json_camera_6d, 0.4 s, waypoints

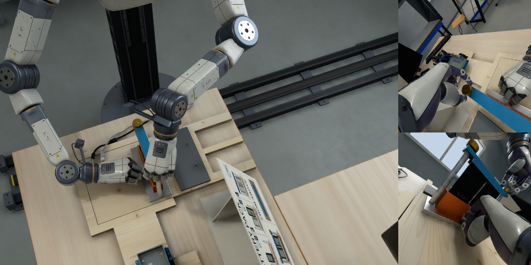R -182 127 1419, 64 32 70, 76 -40 -51, 0, tips 21 44 80, 17 48 124, 6 44 74, -10 40 66, -23 39 60. L -117 111 1251, -3 49 87, 22 -85 48, 5, tips 0 -32 124, 30 -58 125, 6 -45 70, -10 -42 62, -22 -41 56. Camera 1340, 2 -49 -87
{"right": {"position": [-0.182, 0.127, 1.419], "rotation": [-0.116, -0.863, 0.492, 0.761, -0.396, -0.514], "gripper": 0.000, "thumb": [0.021, 0.044, 0.080], "index": [0.017, 0.048, 0.124], "middle": [0.006, 0.044, 0.074], "ring": [-0.010, 0.040, 0.066], "little": [-0.023, 0.039, 0.060]}, "left": {"position": [-0.117, 0.111, 1.251], "rotation": [-0.975, -0.206, 0.086, 0.221, -0.846, 0.484], "gripper": 0.005, "thumb": [0.000, -0.032, 0.124], "index": [0.030, -0.058, 0.125], "middle": [0.006, -0.045, 0.070], "ring": [-0.010, -0.042, 0.062], "little": [-0.022, -0.041, 0.056]}}

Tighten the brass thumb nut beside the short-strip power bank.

{"right": {"position": [-0.184, 0.133, 1.430], "rotation": [-0.107, -0.867, 0.487, 0.779, -0.378, -0.501], "gripper": 0.000, "thumb": [0.021, 0.045, 0.080], "index": [0.020, 0.033, 0.117], "middle": [0.006, 0.044, 0.075], "ring": [-0.010, 0.040, 0.067], "little": [-0.023, 0.039, 0.060]}, "left": {"position": [-0.118, 0.113, 1.251], "rotation": [-0.975, -0.203, 0.088, 0.220, -0.845, 0.487], "gripper": 0.018, "thumb": [0.014, -0.022, 0.124], "index": [0.017, -0.067, 0.125], "middle": [0.006, -0.045, 0.069], "ring": [-0.010, -0.042, 0.061], "little": [-0.021, -0.041, 0.055]}}
